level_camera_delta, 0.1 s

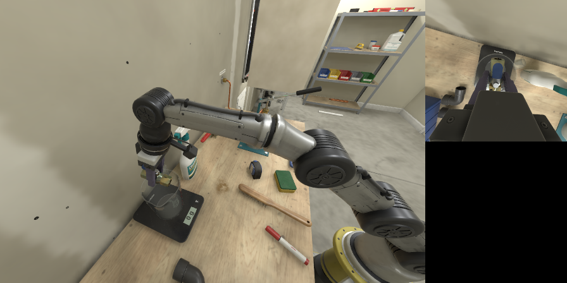R -166 347 248, -27 96 7, 24 0 97, 33. Camera 555, 0 65 76, 100 0 0

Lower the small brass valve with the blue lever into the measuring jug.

R500504500500500499467
